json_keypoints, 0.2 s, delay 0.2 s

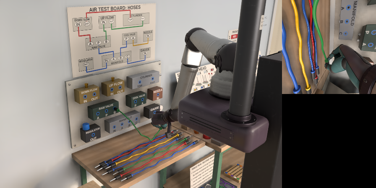R 575 -207 894, 34 -62 -71, 88 48 0, 3, tips 15 34 124, 16 59 125, 7 45 63, -10 43 56, -22 42 51. Base. Camera -405 790 1604, 71 -61 -35, -66 -75 0
{"arm": {"points": [534.1, -132.2, 978.2, 564.7, -212.5, 893.6, 584.8, -201.4, 893.5], "thumb": [15.0, 34.1, 124.2], "index": [16.0, 59.0, 125.1], "middle": [6.6, 45.1, 62.8], "ring": [-10.1, 42.6, 56.1], "little": [-21.9, 41.9, 50.9]}, "base": [0.0, 0.0, 0.000]}

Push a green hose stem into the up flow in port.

{"arm": {"points": [511.3, -79.7, 1046.9, 564.5, -145.7, 961.5, 578.5, -131.5, 961.5], "thumb": [16.1, 48.7, 119.8], "index": [18.2, 45.4, 120.5], "middle": [6.6, 45.2, 62.7], "ring": [-10.3, 42.4, 56.4], "little": [-21.5, 41.9, 50.8]}, "base": [0.2, 0.1, 0.000]}
